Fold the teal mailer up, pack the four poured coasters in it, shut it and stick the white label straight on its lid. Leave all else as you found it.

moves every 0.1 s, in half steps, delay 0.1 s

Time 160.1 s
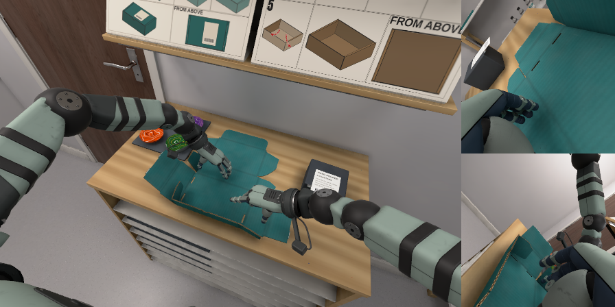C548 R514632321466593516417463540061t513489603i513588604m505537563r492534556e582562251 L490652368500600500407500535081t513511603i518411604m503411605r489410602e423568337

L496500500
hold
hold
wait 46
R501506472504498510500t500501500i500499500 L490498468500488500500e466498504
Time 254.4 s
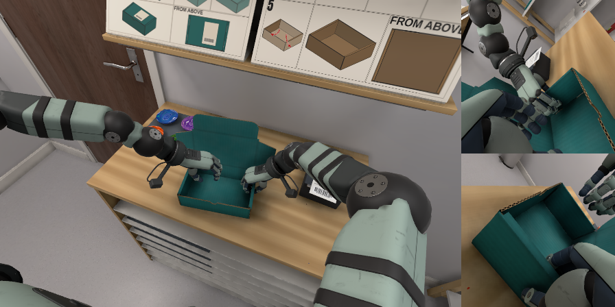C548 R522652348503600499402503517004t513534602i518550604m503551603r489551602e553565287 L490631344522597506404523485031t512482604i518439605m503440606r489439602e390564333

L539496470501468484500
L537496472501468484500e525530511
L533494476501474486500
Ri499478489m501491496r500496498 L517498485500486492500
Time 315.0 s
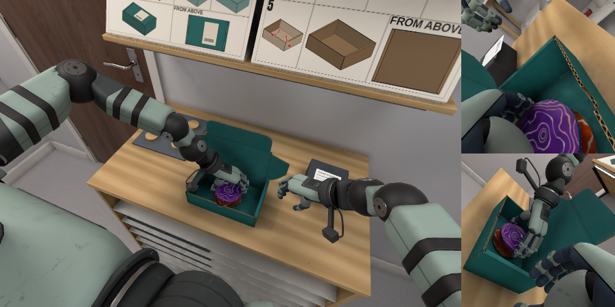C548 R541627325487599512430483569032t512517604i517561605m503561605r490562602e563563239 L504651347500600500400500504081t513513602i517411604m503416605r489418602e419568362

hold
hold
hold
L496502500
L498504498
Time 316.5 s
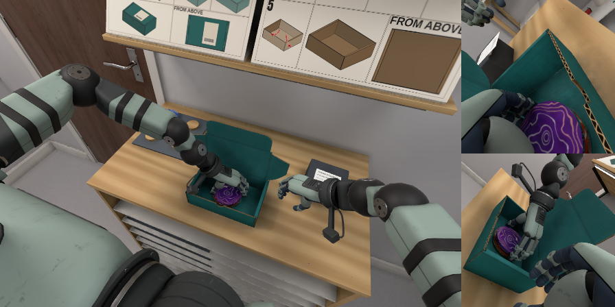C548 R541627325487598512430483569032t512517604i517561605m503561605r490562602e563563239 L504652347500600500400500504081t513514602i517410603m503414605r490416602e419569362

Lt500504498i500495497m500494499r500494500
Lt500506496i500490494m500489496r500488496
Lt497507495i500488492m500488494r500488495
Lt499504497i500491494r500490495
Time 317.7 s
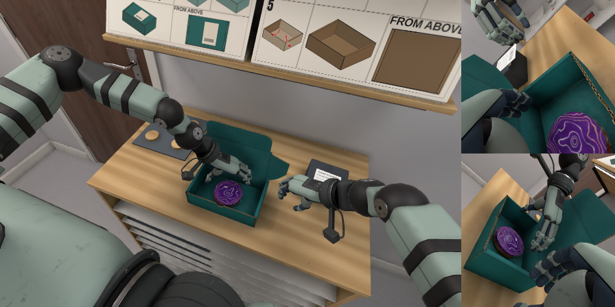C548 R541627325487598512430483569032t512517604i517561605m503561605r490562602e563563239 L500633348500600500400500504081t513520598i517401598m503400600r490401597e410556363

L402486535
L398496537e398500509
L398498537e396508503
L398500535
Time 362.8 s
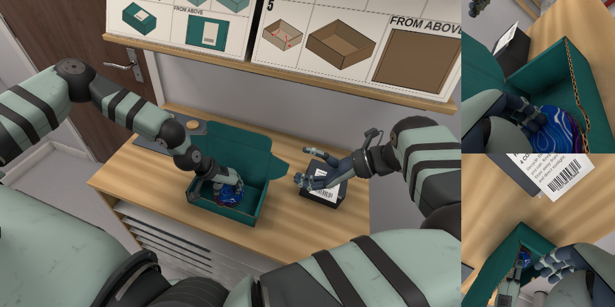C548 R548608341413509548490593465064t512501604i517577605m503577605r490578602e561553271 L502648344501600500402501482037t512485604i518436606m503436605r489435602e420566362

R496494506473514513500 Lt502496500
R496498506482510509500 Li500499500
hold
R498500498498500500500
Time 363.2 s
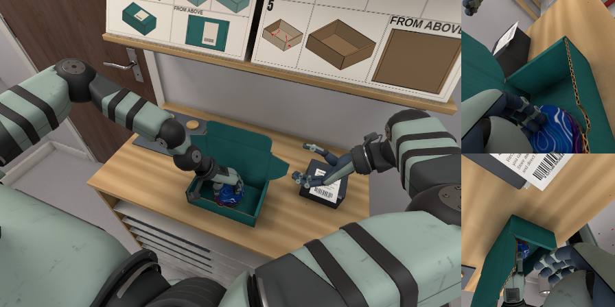C548 R548608343416510553481587454064t512501604i517577605m503577605r490578602e560553275 L502648344501600500402501482037t513485604i518436606m503436605r489435602e420566362

R498498498
R498498500
R492500502
R461502516
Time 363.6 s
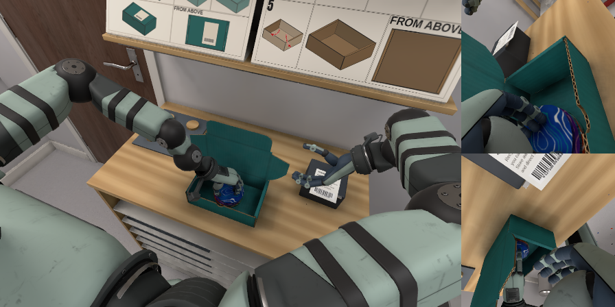C548 R547608343416510553481587454064t512501604i517577605m503577605r490578602e559553275 L502648344501600500402501482037t513485604i518436606m503436605r489435602e420566362

R429502528 Li499500499
R417500532
R421500532502500500500 Lt501496500i499501500
R431500529506500498500
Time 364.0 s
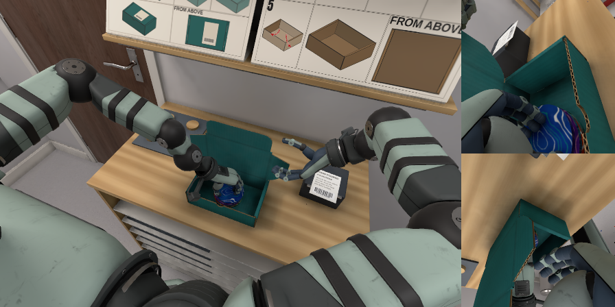C548 R532608349416510553482587454064t512501604i517577605m503577605r490578602e562559272 L502648344500600500402500482036t513484604i517436605m503436605r489435602e420566362

R443500523508500496500 Li501501501
R465502512516500493500 Lt501497500
R486504503522500493500
R498502498524502491500 Lt500497500
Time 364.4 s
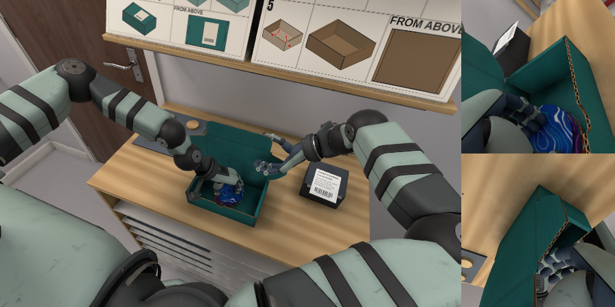C548 R524609352416508554486592464065t512501604i517577605m503577605r490578602e563562269 L502648344501600500402501482036t513485604i518436606m503436605r489435602e420566362

R500504498526500491500t500501500
R500504498526500491500e507518472
R498504498526500491500 Lt500498501
R496504494525500489500t500501500
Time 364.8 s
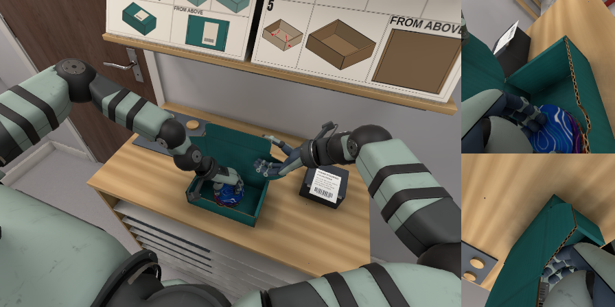C548 R524609352417504555492598482064t513501604i517577605m503577605r490578602e564565262 L502648344501600500402501482036t513485605i518436606m503436605r489435602e420566362

R495502488525500489500 Lt500498500
R495504486525500489500i501500500
R493504488527500489500 Li500500499
R496506490525500489500
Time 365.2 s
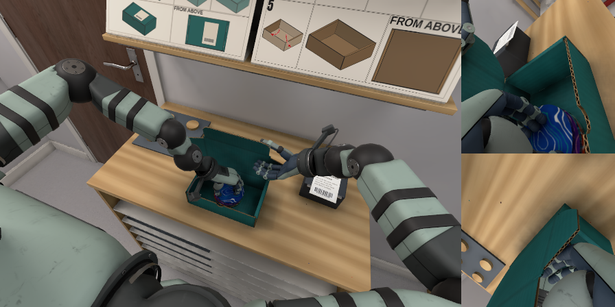C548 R523610349417500555500600501065t515501604i516578605m503577605r490578602e565567254 L502648344501600500402501482036t513485605i518436605m503436605r489435602e420566362

R498508492524500491500t497501500i502500500 Lt500498500
R498510494524502491500 Lt500499500
R498512496526502491500t495502500
R498518496531500488500t494504501 Li500500501
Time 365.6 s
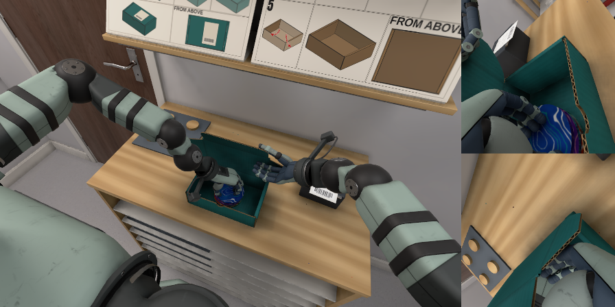C548 R522611347416496555507598518066t516498604i515575605m503577605r490578602e565570248 L502648344500600500402500482035t512484604i518437605m503436605r489435602e420566362

R498524494533500486500t493505501i504503500 Lt500500501
R498530496529502487500t493506501 Lt500501501m500500501
R500534500524502491500t493508501i505506500 Li500499500
R502536504t494509501i505506500 Lt501501500
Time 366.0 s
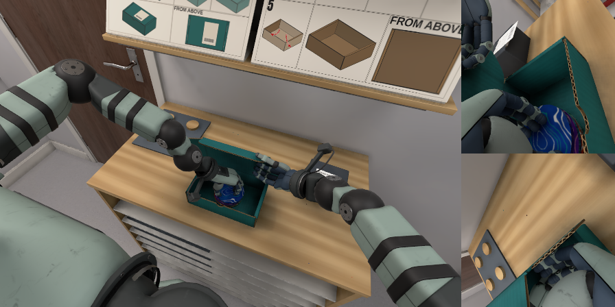C548 R522615346416492554515591538067t512497604i517574605m503577605r490578602e565572244 L502648344501600500402501482035t512484605i518437605m503436605r489435602e420566362

R502536506t496509501i504506500
R502536508496500500500t499505501i501503500r500499500 Lt501501500
R502536510488500505500t501506501i499498500m500498500r500496500
R503534512480500507500t502511501i498494500m500497500r500494500 Lt501501501m500499500
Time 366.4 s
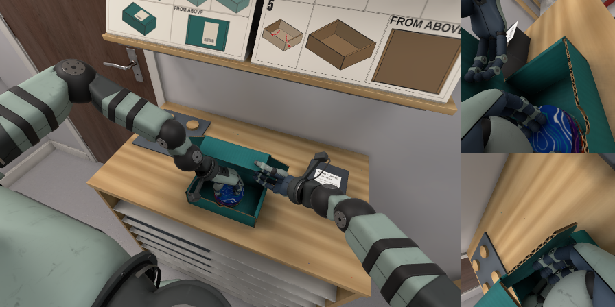C548 R522622348416492554514592536065t511499605i519576606m503577605r490577602e565574247 L502648344501600500402501482035t512484604i518437605m504437605r489435602e420566362

R502530510476500509500t502519501i499490500m500495500
R502522508482502507500t502520500i499491500m500495500
R500512502t501500499i500507499m500503500r500505500 Lt501502500
R496488490506500496500
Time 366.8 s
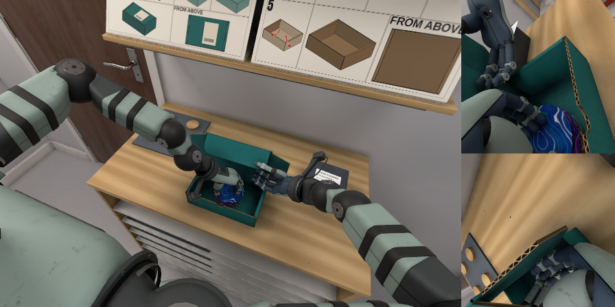C548 R523626349417494555510596525050t512508605i518568606m503573605r490573602e565574252 L502648344500600500402500482036t513484605i518436605m504436605r489435602e420566362

R491464482518500493500t500492499
R493452482506500498500t501496499i500504500
R496450490488500505500 Lt500502501m499499500
R500456498476500509500 Li500499501
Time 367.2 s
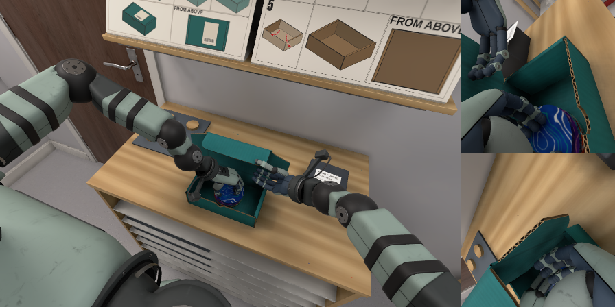C548 R522617346417494555511595528066t513499604i518578605m503577605r490577602e565572246 L502648344501600500402501482036t513485604i518437605m503436605r489435602e420566362

R508464500473500511500t500501500
R535478488480500509500t500502501
R563488475488498507500 Lm501500500
R578494466492498504500
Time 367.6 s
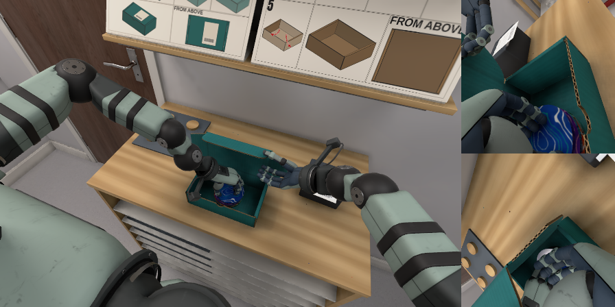C548 R529612343417497555505599513065t513500604i518578605m503577605r490577602e565569245 L502648344501600500402501482036t513485605i518437606m503436605r489435602e420566362

R575496468496500502500
R545498482498500500500 Li500498500
hold
hold
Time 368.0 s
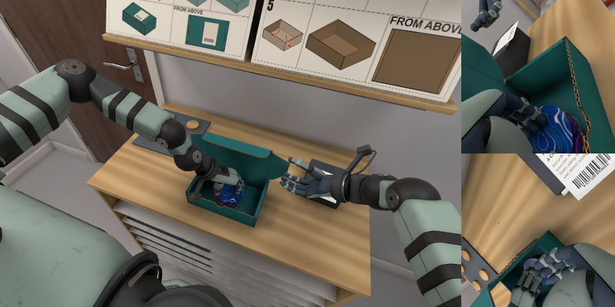C548 R540612339417497555504599511064t513501605i518578605m503577605r490577602e564569243 L502648344501600500402501482036t513485605i518437606m504436605r489435602e420566362

hold
Lt500503500i500498500
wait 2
R498500502 Li500497500
hold
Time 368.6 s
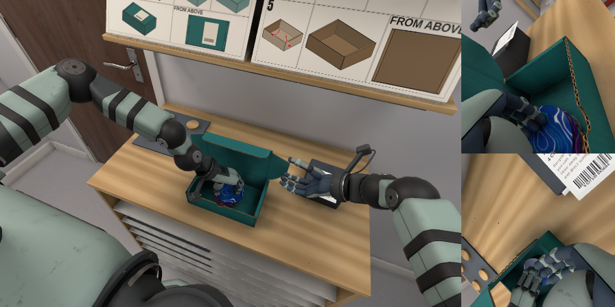C548 R540612339417497555504599511064t513501605i518578605m503577605r490577602e564569243 L502648344501600500402501482036t513485604i518437605m504436605r489435602e420566362

hold
R498500500 Lm500501500
hold
R502502504506498494500t500503500i500497500m500496500r500497500
R506506510515494485500t500506500i500494500m500493500r500494500
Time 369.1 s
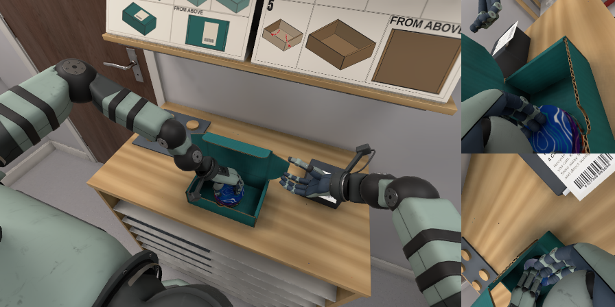C548 R540612340416498555506599513064t513501605i518577605m503577605r490577602e564569243 L502648344501600500402501482037t513485604i518435605m504436605r489435602e420566362

R511508511523492479500t500510500i500491500m500495500
R513510513527490477500t500504500i500496500m500495500r500495500 Li500499500
R515510513529490477500t500504500i500496500m500495500r500495500
R515510513529490479500t499500500i500499500m500499500 Lt500503501
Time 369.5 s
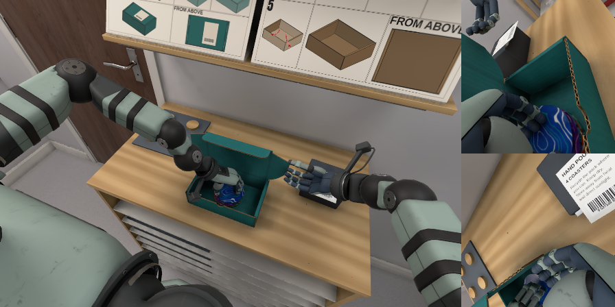C548 R543614343413502548520593532049t513508605i518570605m503570605r490570602e565569244 L502648344501600500402501482037t513485604i518436605m504436605r489435602e420566362

R513510511527490479500t500511499i500493499m500498499 Li500499501m499500501
R513508511527492477500t499500500i500499500m500499500
R513508513527492477500t500502500i500499500 Li500500501
R513510513527490477500t500497500 Lm500499500
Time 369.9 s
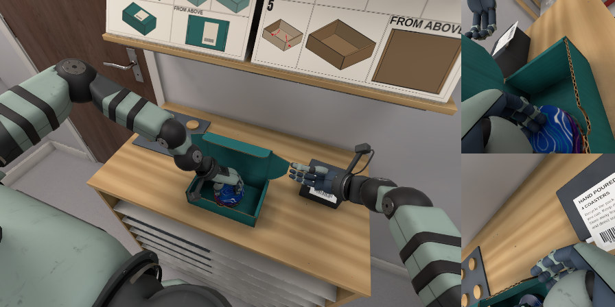C548 R546617345410507543531580552043t512512605i518567605m503568605r490568602e565570244 L502648344501600500402501482036t513485605i517436606m503437606r489435602e420566362

R513510513527490477500m500499500
R513508513529490477500e500514508
R513508511529490477500
R513508511527492479500
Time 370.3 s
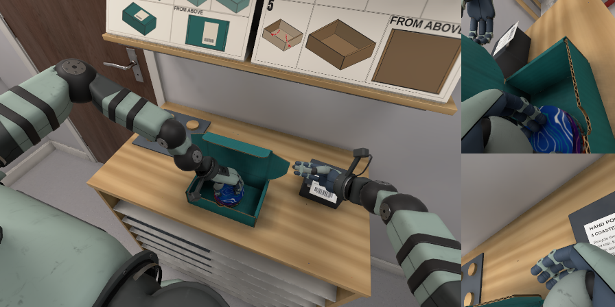C548 R549619348409514538538561569044t512511604i518567605m503567605r490568602e565572246 L502648344501600500402501482037t513485605i517436606m503436605r489435602e420566362

R513508513527492479500 Li501500500
R511510513527490477500 Lt499502501
R513508513527490477500
R511508511527490477500 Lt499502500i500499499
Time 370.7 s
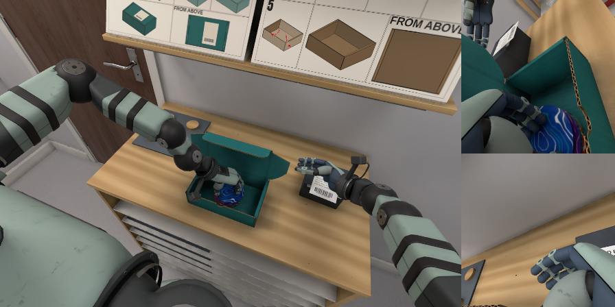C548 R552621351409522535541539582044t512511604i518567605m503567605r490568602e565574249 L502648344501600500402501482037t513485605i518436606m503436605r489435602e420566362

R511508511527490477500
R511510511527490479500
R505508516529490479500 Li500501500
R497508518529492477500 Li500501500
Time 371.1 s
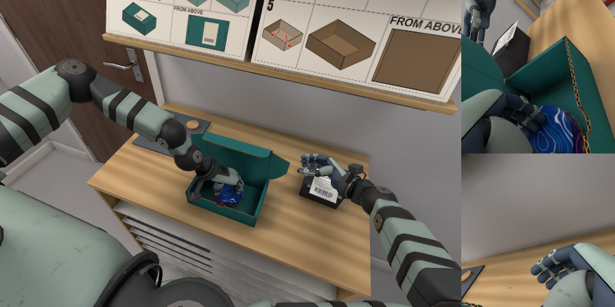C548 R555624353411530534539514591044t513511604i518567605m503567605r490568602e565576253 L502648344500600500402500482038t512486604i518436605m503436605r489435602e420566362

R475506523521494481500 Lt500500501i500499500
R445504529511496489500 Lt500494500i500502500m500502500
R441500525 Lt501490499i499504500m500503500
R467500512 Lt501489498i499505499
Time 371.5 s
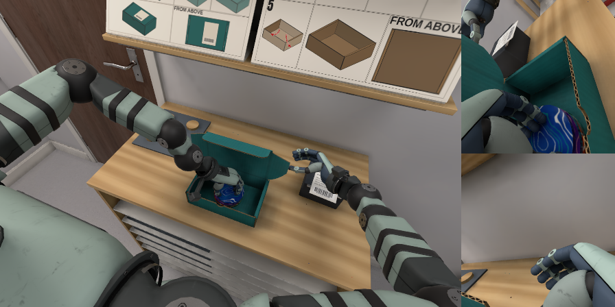C548 R546625359413534534537500593044t513511604i518567605m503567605r490568602e565577257 L502648344500600500402500482035t512484605i518437605m503437605r489435602e420566362

R490500502500500500500 Lt501492499i500504500
R500500500 Lt500495499i500501500m501500500
Lt500498500i500499501m500499500
Lt500499500i500498500
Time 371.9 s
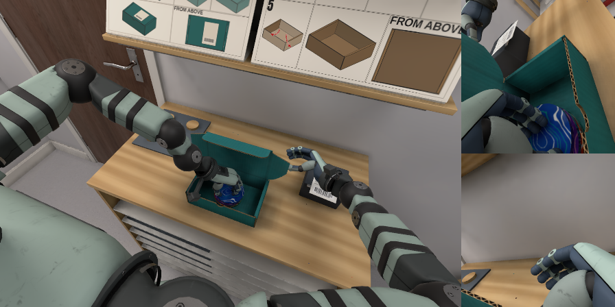C548 R546625359413534534537500593044t513511604i518567605m503567605r490568602e565578257 L502648344500600500402500482029t513482604i517441605m504439605r489435602e420566362

R498498498 Lt500501500i500497500
R498500492 Li500496501
R495500482 Lm500498501
R491500470 Lt500501501
R486500465 Lt500501501
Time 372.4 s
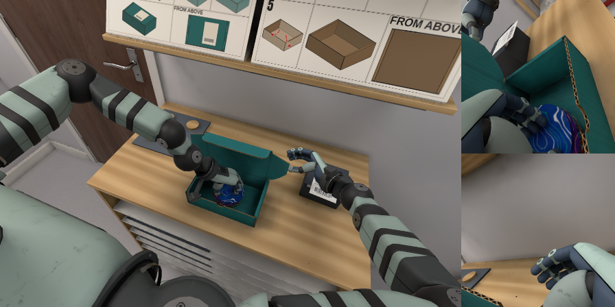C548 R545625356413534534537500593043t513511604i518567605m503567605r490568602e565577253 L502648344501600500402501482030t513482603i517441605m503438605r489435602e420567362

R480504463
R476506465t500499500
R471506471
R467506478t500496500
